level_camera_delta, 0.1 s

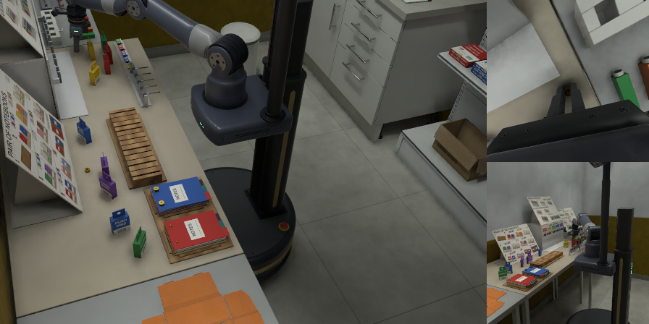R -601 1168 1892, -13 99 -3, -19 1 98, 14. Base. Camera 1182, 5 68 73, 100 -7 0

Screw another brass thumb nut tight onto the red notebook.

R501494500500500500486 B500500500
